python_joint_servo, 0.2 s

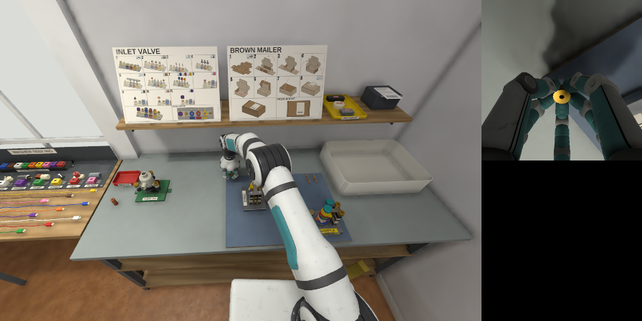R joints -22 63 60 -1 52 -164, 721 259 52, 7 1 -100, -99 -10 -7, 17, tips 0 -17 147, 16 -5 146, 9 14 147, -9 13 147, -15 -5 147. Torso joints 758. Base. Camera 25 190 857, 71 1 -71, 2 -100 0
arm.servo_j([-0.379, 1.108, 1.053, -0.022, 0.914, -2.854])
arm.gripper.move(0.017)
arm.move_thumb(0.000, -0.017, 0.147)
arm.move_index(0.016, -0.005, 0.146)
arm.move_middle(0.009, 0.014, 0.147)
arm.move_ring(-0.009, 0.013, 0.147)
arm.move_little(-0.015, -0.005, 0.147)
torso.move(0.758)
base.move(0.000, 0.000, 0.000)

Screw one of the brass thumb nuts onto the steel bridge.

arm.servo_j([-0.387, 1.034, 1.139, -0.010, 0.955, -2.854])
arm.gripper.move(0.002)
arm.move_thumb(0.000, -0.008, 0.142)
arm.move_index(0.006, -0.003, 0.141)
arm.move_middle(0.002, 0.004, 0.141)
arm.move_ring(-0.002, 0.003, 0.140)
arm.move_little(-0.004, -0.001, 0.141)
